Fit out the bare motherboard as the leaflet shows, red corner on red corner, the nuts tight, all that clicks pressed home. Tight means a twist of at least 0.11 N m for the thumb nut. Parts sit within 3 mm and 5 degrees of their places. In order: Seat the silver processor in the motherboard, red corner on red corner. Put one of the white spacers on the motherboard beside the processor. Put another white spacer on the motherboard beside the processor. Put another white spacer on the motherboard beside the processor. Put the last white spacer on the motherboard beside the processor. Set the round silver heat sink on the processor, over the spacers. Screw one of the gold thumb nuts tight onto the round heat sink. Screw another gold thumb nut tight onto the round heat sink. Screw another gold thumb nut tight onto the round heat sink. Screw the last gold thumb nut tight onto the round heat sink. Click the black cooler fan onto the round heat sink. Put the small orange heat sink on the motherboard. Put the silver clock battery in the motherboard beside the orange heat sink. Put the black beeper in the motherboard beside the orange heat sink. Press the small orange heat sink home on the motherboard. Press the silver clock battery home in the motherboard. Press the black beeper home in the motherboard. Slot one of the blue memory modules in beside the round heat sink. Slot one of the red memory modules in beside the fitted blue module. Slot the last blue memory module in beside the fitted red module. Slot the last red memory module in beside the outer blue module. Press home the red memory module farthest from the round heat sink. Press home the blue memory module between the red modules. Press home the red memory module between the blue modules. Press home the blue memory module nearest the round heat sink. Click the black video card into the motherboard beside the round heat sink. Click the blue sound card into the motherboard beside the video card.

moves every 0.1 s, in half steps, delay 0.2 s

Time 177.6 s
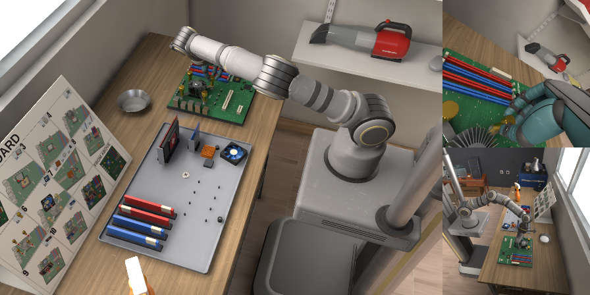C549 R500715510500600500575500566008t514527604i521549605m504548605e535652436

R501500498500554500500t502519493i496486494
R502498497500556500500t503522491i497484493
R502498497500552500500t503524489i497482492m502490495
R502498497500538500500t503527487i496480491m502489494
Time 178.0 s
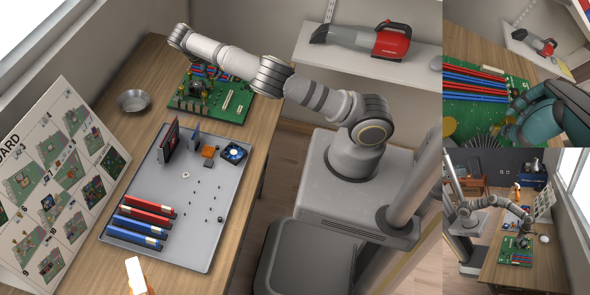C549 R499715510500600500588500547008t513528604i520549605m502547605e535657441

hold
Rt502520492i498484493m500491495
Ri497484493
Rt502523490i497482492m500490495
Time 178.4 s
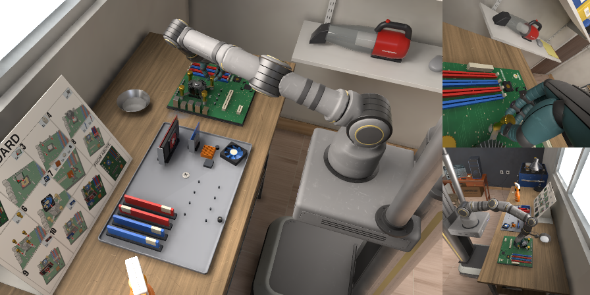C549 R499715510500600500596499529008t514528604i520550605m504548605e535663449

Rt503526488i498480491m501490495
Rt502520492i499485494m501493496
Rt500506498i500495498m500498499
Rt500499500i500501500m500501500
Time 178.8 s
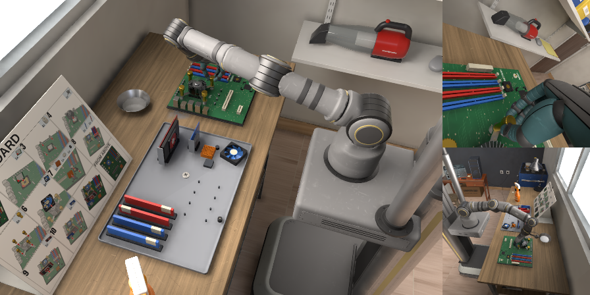C549 R499715510500600501596500528008t514527604i518550605m503547605e535663450

Rt500499500m500502500
Rt500499500i500502500m500503500
Rt499498500i500502500m500503500
R500500500t499494500i500505500m500508500
Rt499494500i500507499m500509500
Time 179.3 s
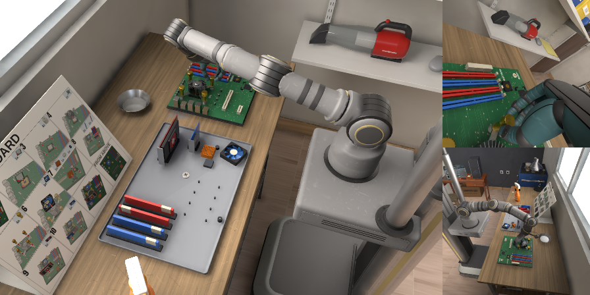C549 R500715510500600500596500528013t514525604i518553606m502549605e535663449

Rt499497500i500504499m501507500
Ri500502500
hold
hold
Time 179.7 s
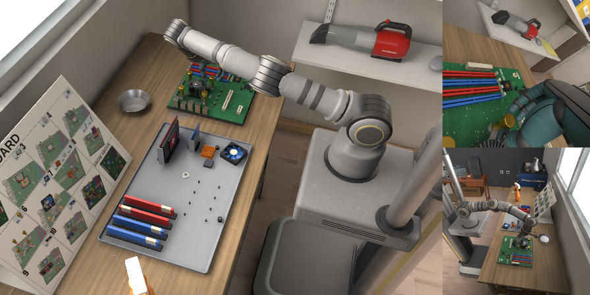C549 R499715510500600500596500528026t513520604i518559605m503558605e535663449

R500496500
R500484500
R500474500
R501474503
hold
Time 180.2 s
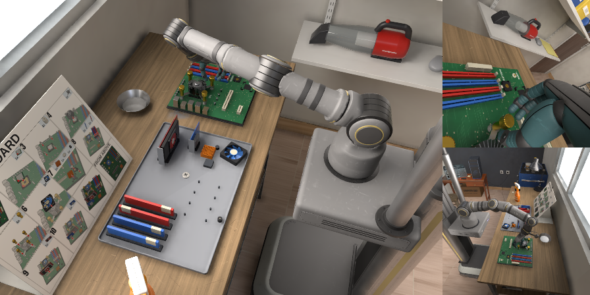C549 R499714510500600500596500528027t513520604i518559605m503559605e535663449

hold
hold
hold
R500498496t500499500m500501500
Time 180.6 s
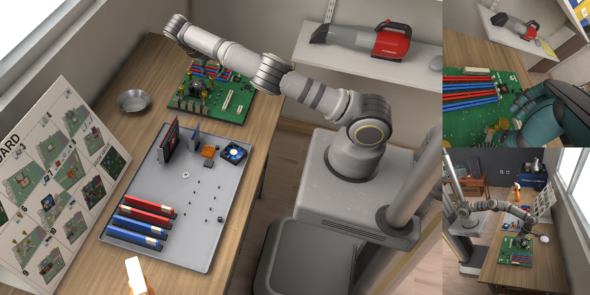C549 R499712510500600500596500528027t513520604i518559605m503559605e535662450

R504488477500494500500t500494500i500506500m500506500
R510480452500488500500t500488500i500511500m500512500
R521478410500476500500t500484500i500516500m500516500
R532484372500464500500t500485500i499514500m500514500
R540496342498456499500
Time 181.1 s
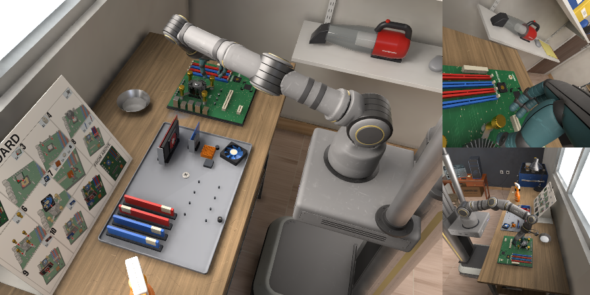C549 R500710507500600500595500530038t513515604i518565606m503565605e535659446

R546506329498452499500
R548516326498452499500i500501500
R547520328498452499500
R544524333498452499500
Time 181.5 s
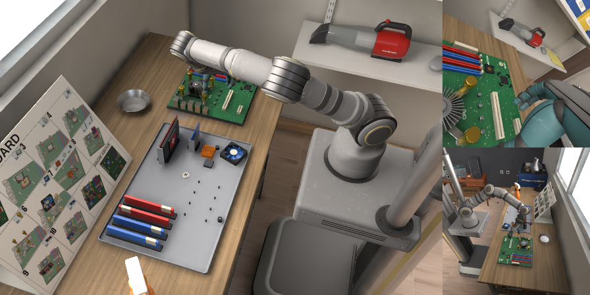C549 R504709487499600501588500548065t513500604i517578606m503578605e540643422

R541528341499456497500
R537536357499460497500e581470430
R533542375499464497500e567484442
R525548408498474499500
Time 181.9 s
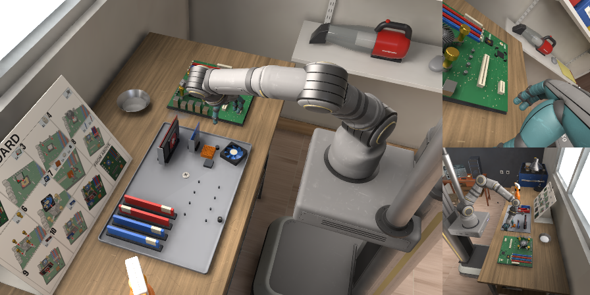C549 R511712461499600500573500568067t513500604i517579606m503578605e555633405

R516546438498482499500
R509536466
hold
hold
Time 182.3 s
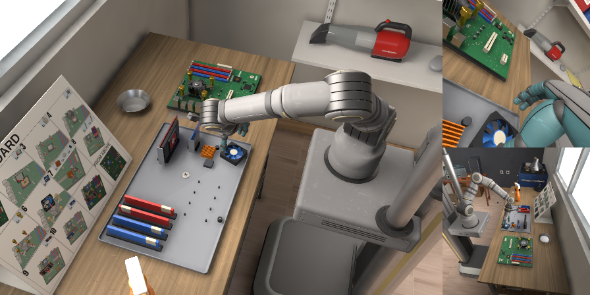C549 R515719445500600500561500579067t513499604i517579606m503578605e563631397

hold
hold
hold
R501514503
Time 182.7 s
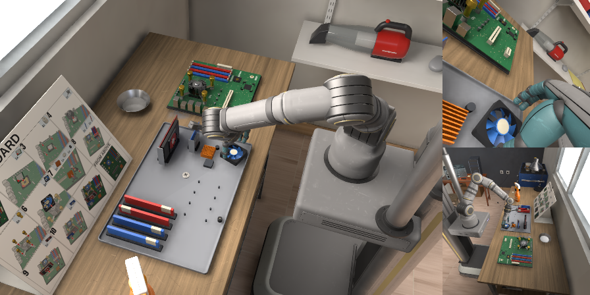C549 R516721442500600500560500580067t513499604i517579606m503578605e563632396

R501528503500498500500
R501534503
R500528504
hold
R499508502
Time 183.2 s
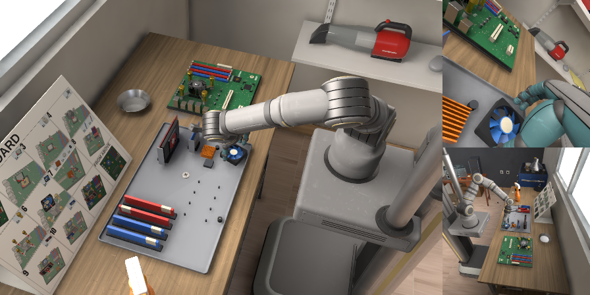C549 R516724443500600500559500580067t513499604i517579606m503578605e562633395

hold
hold
hold
Rt500503500i500498500m500497500
